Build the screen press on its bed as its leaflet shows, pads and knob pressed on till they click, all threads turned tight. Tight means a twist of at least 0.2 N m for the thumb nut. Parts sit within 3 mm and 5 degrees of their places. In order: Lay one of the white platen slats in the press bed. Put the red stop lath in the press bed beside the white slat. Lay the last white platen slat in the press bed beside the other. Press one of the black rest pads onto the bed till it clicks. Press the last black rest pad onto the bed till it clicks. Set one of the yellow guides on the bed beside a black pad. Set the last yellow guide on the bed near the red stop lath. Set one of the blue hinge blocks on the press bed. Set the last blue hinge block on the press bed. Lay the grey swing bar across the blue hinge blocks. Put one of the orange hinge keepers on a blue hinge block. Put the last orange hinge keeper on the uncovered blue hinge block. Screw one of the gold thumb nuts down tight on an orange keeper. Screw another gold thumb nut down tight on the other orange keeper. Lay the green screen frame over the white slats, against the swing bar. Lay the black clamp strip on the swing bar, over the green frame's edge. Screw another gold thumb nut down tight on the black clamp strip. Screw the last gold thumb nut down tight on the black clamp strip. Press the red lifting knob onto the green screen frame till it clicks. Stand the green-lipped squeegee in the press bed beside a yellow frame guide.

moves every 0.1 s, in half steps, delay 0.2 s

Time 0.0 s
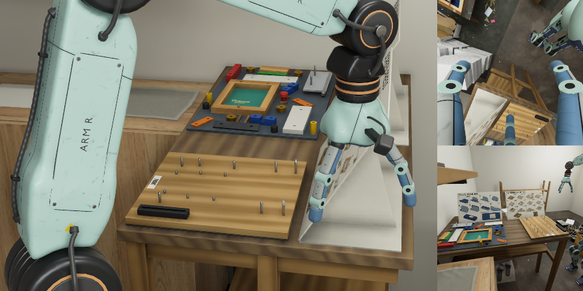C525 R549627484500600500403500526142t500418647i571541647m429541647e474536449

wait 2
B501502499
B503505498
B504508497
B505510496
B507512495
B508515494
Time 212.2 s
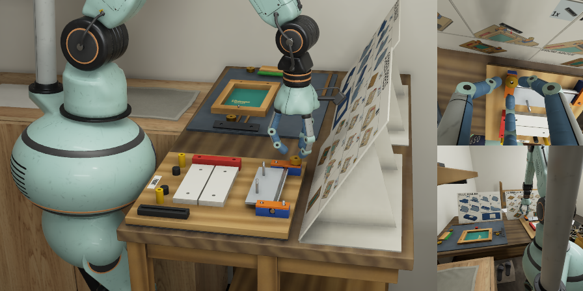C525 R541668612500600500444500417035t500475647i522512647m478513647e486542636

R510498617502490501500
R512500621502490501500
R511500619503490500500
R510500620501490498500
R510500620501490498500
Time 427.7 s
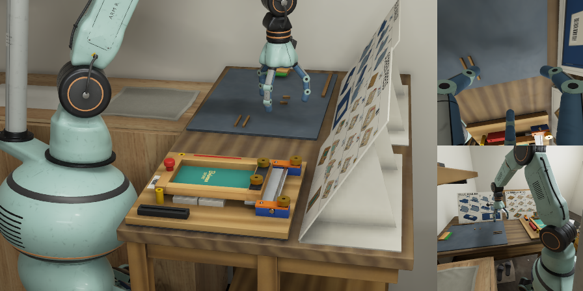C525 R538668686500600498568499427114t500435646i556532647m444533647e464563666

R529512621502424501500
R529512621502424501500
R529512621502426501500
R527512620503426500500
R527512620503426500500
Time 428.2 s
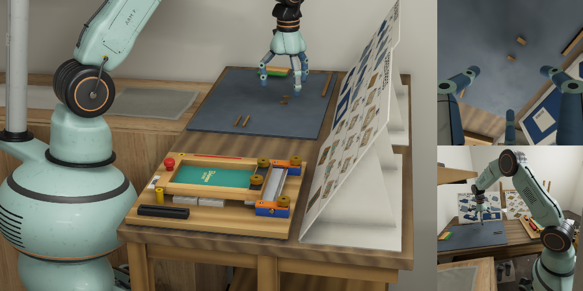C525 R546670719500600499599500489114t500435646i556532647m444533647e475575680

R522510621502424501500
R511512623500424500500
R492512622501422498500
R474512619503422500500
R460510609503426500500
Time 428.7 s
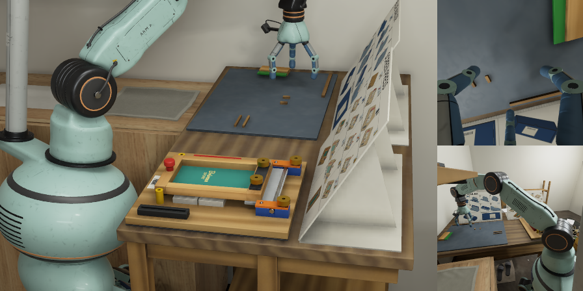C525 R549674752500600499581501559114t500435646i556532647m444533647e484597697

R452510596502434501500
R456508576500446500500
R468510556501462498500
R479512537502476501500
R489516519502486501500
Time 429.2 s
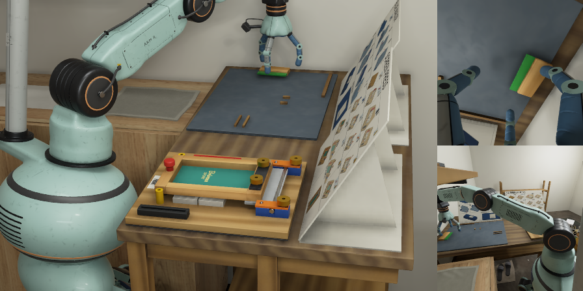C525 R538676776500600499537500593114t500435646i556532647m444533647e481612711

R497514508
hold
hold
hold
hold
R501508498
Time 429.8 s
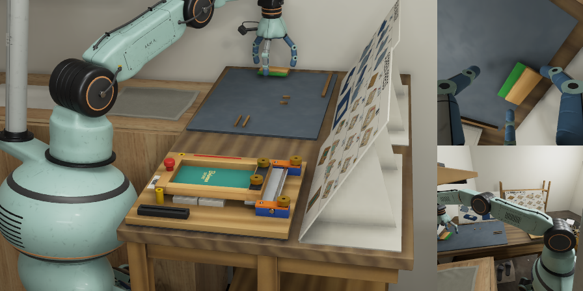C525 R537679779500600500531500595114t500435646i556532647m444533647e481615712

R501518498500498500500
R500524500
R500526500
R500516500
hold
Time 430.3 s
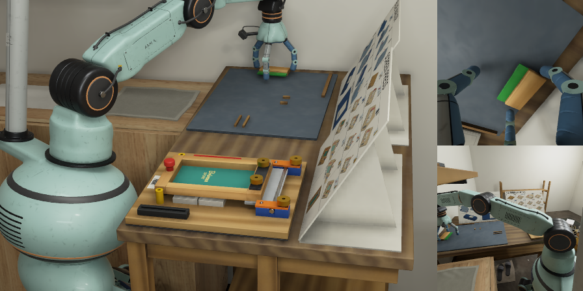C525 R537683779500600500530500595114t500435646i556532647m444533647e481615712

hold
Ri491495500m508495500
hold
Rm508495500
Ri493497500m507496500
Ri490496499m511495499
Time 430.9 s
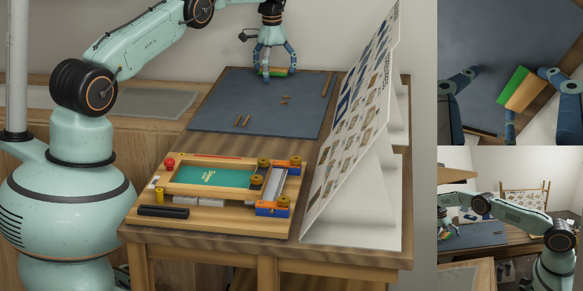C525 R537684779500600500530500595106t500435646i551529647m448529647e481615712

Ri487496500m514495500
Ri485496500m516497500
Ri483498499m517499499
Ri482500499m518501499
hold
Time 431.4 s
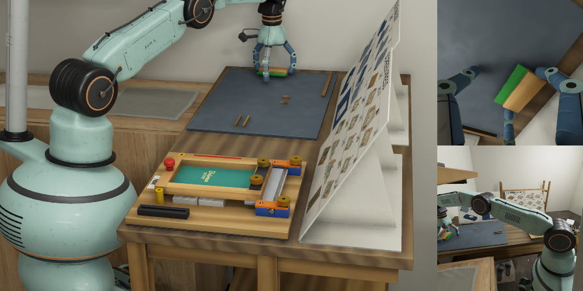C525 R537684779500600500530500595103t500435646i551527646m450526646e481615712

hold
R500488500
R500478500
R500472500
R500472500
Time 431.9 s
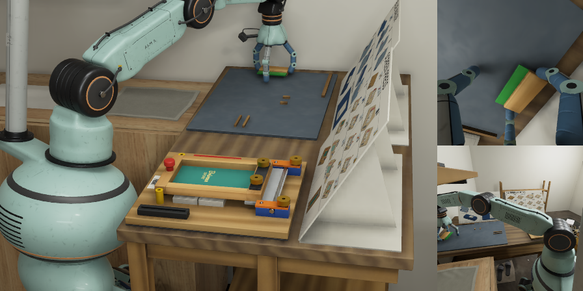C525 R537682779500600500530500595105t500435646i551528646m450529646e481615712

R500482500
R500492500
hold
R500500500
R502500497500502500500
